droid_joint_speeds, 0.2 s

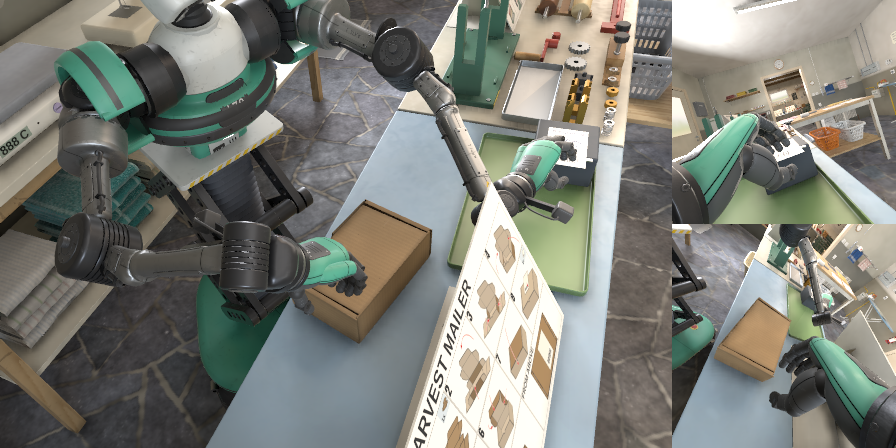R joints 79 33 -42 70 -85 102 120, 562 -170 169, -1 0 -100, -9 100 0, 39, tips 15 20 125, 21 74 126, 4 74 125, -12 75 121, -27 77 109. L joints 98 9 -130 41 49 -113 139, 642 364 96, 15 77 -62, 30 -64 -71, 28, tips 15 -25 124, 21 -68 126, 4 -68 126, -12 -69 122, -28 -71 109. Torso joints 224. Base. Camera 938 -422 784, -54 42 -73, 68 72 -9

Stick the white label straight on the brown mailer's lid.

[0.00, 0.00, 0.00, 0.00, 0.00, 0.00, 0.00, 0.59, 0.000, 0.000, 0.000, 0.000, 0.000, 0.000, 0.000, 0.000, 0.000, 0.000, 0.000, 0.000, 0.000, 0.000, 0.000, 0.00, 0.25, 0.13, 0.34, -0.15, -0.07, 0.15, 0.71, 0.000, 0.000, 0.000, 0.000, 0.000, 0.000, 0.000, 0.000, 0.000, 0.000, 0.000, 0.000, 0.000, 0.000, 0.000, 0.002, 0.000, 0.000, 0.00]
